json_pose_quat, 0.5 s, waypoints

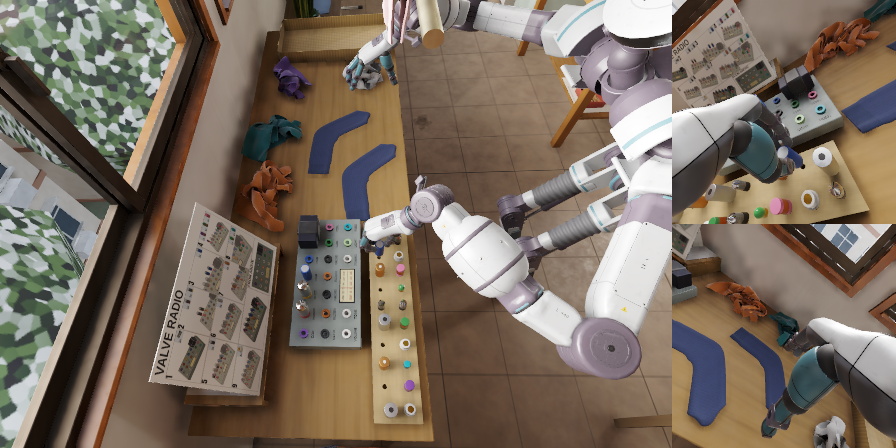R 708 -295 1052, 0 0 -100, 100 0 0, 119, tips 21 -14 152, 30 130 154, 6 130 155. L 735 244 908, 0 0 -100, -100 -6 0, 19, tips 22 -37 153, 34 -77 155, 9 -78 154. Base. Camera 817 735 1867, 4 -51 -86, -100 4 -7
{"right": {"position": [0.708, -0.295, 1.052], "rotation": [0.000, 0.707, 0.707, 0.000], "gripper": 0.119, "thumb": [0.021, -0.014, 0.152], "index": [0.030, 0.130, 0.154], "middle": [0.006, 0.130, 0.155]}, "left": {"position": [0.735, 0.244, 0.908], "rotation": [0.001, -0.729, 0.684, -0.002], "gripper": 0.019, "thumb": [0.022, -0.037, 0.153], "index": [0.034, -0.077, 0.155], "middle": [0.009, -0.078, 0.154]}, "base": [0.000, 0.000, 0.000]}

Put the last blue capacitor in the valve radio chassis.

{"left": {"position": [0.830, 0.247, 0.970], "rotation": [0.000, -0.729, 0.684, -0.002], "gripper": 0.005, "thumb": [0.022, -0.045, 0.151], "index": [0.033, -0.073, 0.153], "middle": [0.009, -0.074, 0.153]}}
